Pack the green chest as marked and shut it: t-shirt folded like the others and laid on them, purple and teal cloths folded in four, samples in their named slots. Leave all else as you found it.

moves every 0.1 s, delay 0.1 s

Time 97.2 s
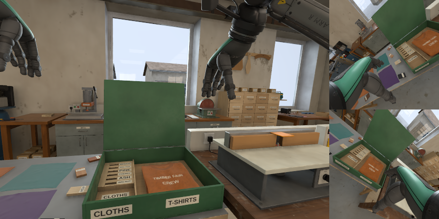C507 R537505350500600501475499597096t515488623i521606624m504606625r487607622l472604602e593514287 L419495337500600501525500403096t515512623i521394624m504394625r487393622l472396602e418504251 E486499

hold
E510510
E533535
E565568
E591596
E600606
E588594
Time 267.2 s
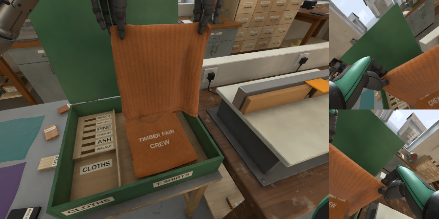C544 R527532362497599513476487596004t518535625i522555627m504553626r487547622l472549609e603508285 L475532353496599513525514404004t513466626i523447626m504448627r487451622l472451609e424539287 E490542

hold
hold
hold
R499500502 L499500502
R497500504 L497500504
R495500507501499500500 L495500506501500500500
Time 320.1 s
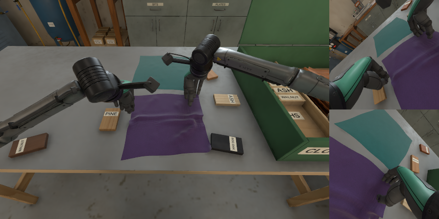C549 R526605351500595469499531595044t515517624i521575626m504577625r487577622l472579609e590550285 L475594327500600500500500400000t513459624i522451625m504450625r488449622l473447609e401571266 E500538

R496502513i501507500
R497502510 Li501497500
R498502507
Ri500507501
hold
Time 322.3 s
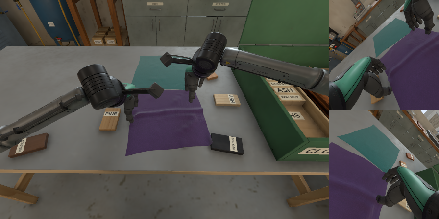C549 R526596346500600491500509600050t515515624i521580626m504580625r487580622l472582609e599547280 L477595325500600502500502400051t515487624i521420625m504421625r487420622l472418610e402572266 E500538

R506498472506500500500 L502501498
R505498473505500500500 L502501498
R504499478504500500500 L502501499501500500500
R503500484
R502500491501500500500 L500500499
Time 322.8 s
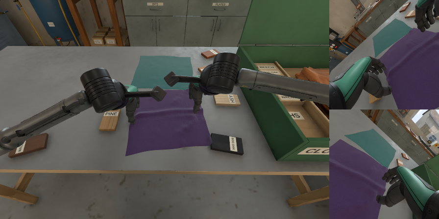C549 R528595334500600502499498600050t515515624i521580626m504580625r487580622l472582609e607547274 L478596325500600503500503400051t515486624i521420625m504421625r487420622l472418610e402573265 E500538

hold
hold
L500500500
hold
hold
R501502502500499500500 L500501503500499500500
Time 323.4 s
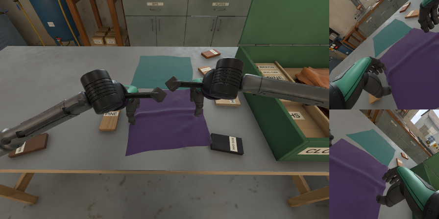C549 R529595332500600503499497600050t515515624i521580626m504580625r487580622l472582609e608547272 L478596324500600503500503400051t515486624i521420625m504421625r487420622l472418610e402573265 E500538

R503504505500498500500 L500503506500498500500
R506508507500497500500 L501506509500497500500
R507510508500496500500 L501509510500496501500
R506512507500495500500 L502510509500495500500
R504512506500495500500 L501510507500495500500
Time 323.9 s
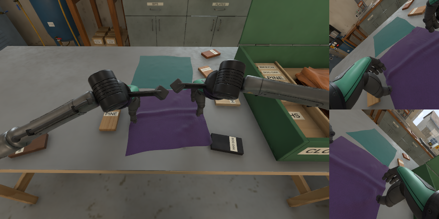C549 R531598335500600503494497600050t515515624i521580626m504580625r487580622l472582609e610548271 L479599328499600503505503400051t515486624i521420625m504421625r487420622l472418610e404574266 E500538

R502512504 L500511504500496500500
R501512502500498500500 L500512501
R500513500 L500513500
R500514499 L500513500
R500512499 L500511500
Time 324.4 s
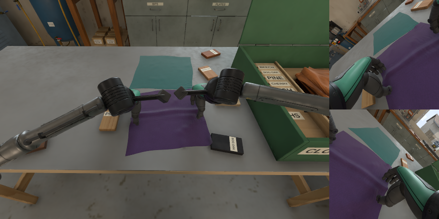C549 R531605336500600503490497599050t515515624i521580626m504580625r487580622l472582609e610550270 L479605330500600503510503400051t515486624i521420625m504421625r487420622l472418610e406576266 E500538

R500509500 L500508500
R500504500 L500505499
hold
hold
Lt500500501
R500503500
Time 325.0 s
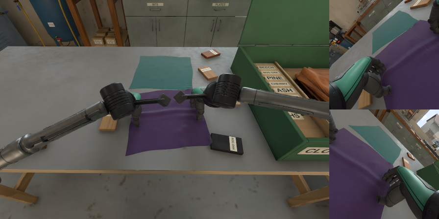C549 R532607336500600503490497599050t515515624i521580626m504580625r487580622l472582609e610551270 L479608330500600503510503401050t515486624i521420625m504421625r487420622l472418610e406577265 E500538

Rt501499500
hold
R500503499t501504500i500495500m500495500r500495500l500496500 Lt500495500i500505500m500505500r500505500l500504500
R500503498 L500503498
R500503497t500505500i500494499m500495500r500494500l500496500 L500503497i500505500m500505500r500506500
R500503497i500494499m500495500r500494500l500496500 L500503497t500495500i500505500m500505500r500506499l500504500
R501503497t501504500i500495500m500495500r500494500l500495500 L500503497t500496500m500505500r500506499
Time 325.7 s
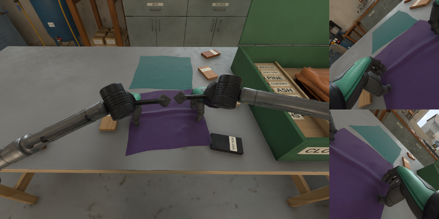C549 R531607336500600503490497599041t514518624i521574625m504574625r487574622l472578609e610551270 L479607329500600503510503400041t515482624i521426625m504426625r487426622l472422610e406578265 E500538

R501503496m500495500r500494500l500495500 L500503497t500496500i500504500m500505500r500506500l500504500
R501503496t501503500i500496500m500495500r500494500l500495500 L500503497t500496500i500504500m500505500r500505500l500504500
R501503496t500503501i500495500m500495500r500494500l500495500 L500503497t500496500i500504500m500505500r500505500l500504500
R500502496t500502501i500495500m500495500r500494500l500495500 L500502496t500496500i500504500m500505500r500505500l500505500
R500502496t500502501i500496500m500495500r500494500l500495500 L500502496t500496500i500504500m500505500r500505500l500505500
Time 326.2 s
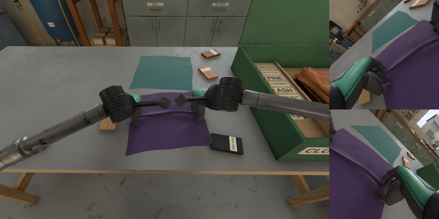C549 R532607334500600503490497599027t515524624i521567625m504566625r487564622l472570609e611551269 L479607327500600503510503400028t515476624i521432625m504434625r487435621l472428610e406578265 E500538

R500503497t500503500i500495500m500495500r500494500l500494500 L500502497t500496500i500504500m500505500r500505500l501506500
R501503496t501503500i500495500m500495500r500494500l500494500 L500502497t500497500i500505500m500505500r500505500l501506500
R501503496t501504500i500495500m500495500r500494499l500494500 L500502496t500496500i500505500m500505500r500505500l500506500
R501503496i500495500m500495500r500494499l500494500 L500502496i500505500m500505500r500505500l500506500
R501502496t500503501i500495500m500495500r500494500l501494500 L500502496t500497501i500505500m500505500r500505500l500506500
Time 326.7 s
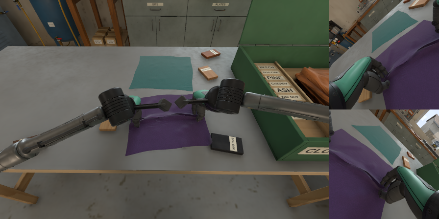C549 R532607332500600503490497599014t515530624i521559625m504559625r487555622l472561609e611551269 L479608325500600503510503401014t515469624i521439625m504442626r487442622l472437610e405578264 E500538

R501502496t500503501i500495500m500495500r500495500l501494500 L500502496t500497501i500505500m500505500r500505500l500506500
R500503496t500503501i500495500m500495500r500495500l500494500 L500502496t500497501i500505500m500505500r500505500l500506500
R500503496t500504500i500494500m500495500r500496500l500494500 L500502496t500496500i500506500m500506500r500505500l500506500
R501503496t500505500i500494499m500495500l500495500 Lt500495500i500506500m500506500r500505500l500506499e498498500
Rt501505500i500494498m500495500 L500502498t499495500i500506500l500505499
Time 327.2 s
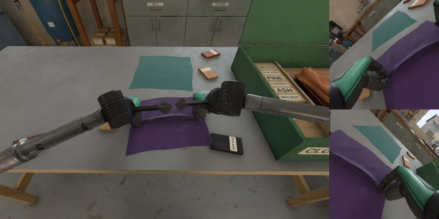C549 R532607331500600503490497599001t514537624i521552626m504552626r487548622l472552610e612551268 L479607324500600503510503401001t516464625i521446626m504449626r487450622l472447610e405578263 E500538

Rt501505500 Lt499494499i500507498m500504499
Rt501505499m501497499 Lt499496499i500504499
Rt501512496i499492497m501495497 L500503499t500489497i499506498m500504498
Rt502517494i499489496m501494497 Lt501483494i499508497m501505497
Rt502517494 Lt501481493i499510496m501506497
hold
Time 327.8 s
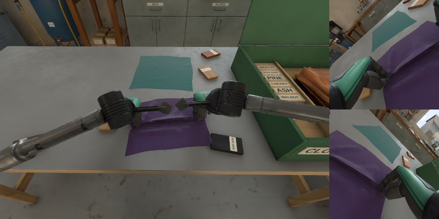C549 R532607330500600504490496599000t515537625i521551626m504551626r487547622l472549610e612551268 L479607324500600503510503401000t516463625i521449626m504452626r487453622l472451609e405578264 E500538

hold
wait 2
R500501499 L500500500
R500498499 L500497500
R500494499 L500493500
R500490500e501493501 L500490500
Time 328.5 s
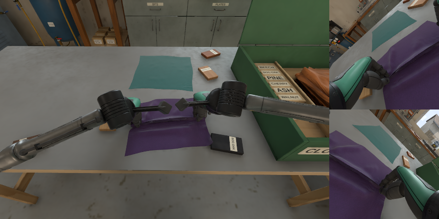C549 R532607330500600503490497599000t515537625i522550626m504551627r487547622l472549610e612551267 L479607323499600503509503400000t516463625i523449626m504451626r487453622l472451609e405577264 E500538

R500489500 L500490500
R500492500 L501492500
R500496500 L501495500
R500498500
hold
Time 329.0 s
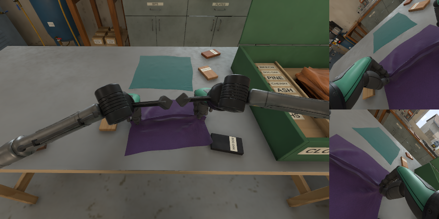C549 R532603330500600503490497599000t515538625i522550626m504550626r487547622l472549610e613549268 L480603323499600503509503400000t516463625i523449626m504452626r487453622l472451609e405577265 E500538

hold
hold
hold
L499500500
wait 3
R500498500 L500498500
R500496500 L499496500
R499493500 L499493500
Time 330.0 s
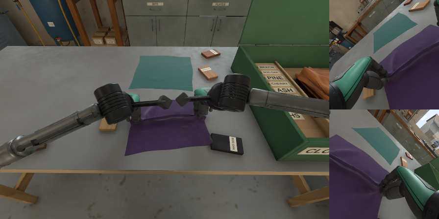C549 R532603330500600503490497599000t515538625i522550626m504550626r487547622l472549610e613549268 L479603323499600503510503401000t516463625i523449626m504452626r487453622l472451609e405576265 E500538

R499491500 L498491501
R499488500 L498488501
R499487500500501500500 L498485502500501500500
R499485500 L498483503
R498484500500501500500 L498482503500501500500
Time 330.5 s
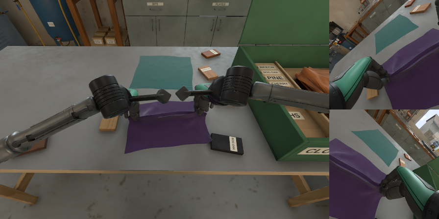C549 R532598330500600503491497600000t515538625i522550626m504550626r487547622l472549610e613547268 L478598324499600503509503400000t516463625i523449626m504452626r487453622l472451609e405575266 E500538

R498482501 L498482503
R498483501500501500500 L498482504500501500500
R499483501 L497483505500501500500e499491506
R499483502500501500500 L497482505501501500500
R499482502501501500500 L497481506501501500500
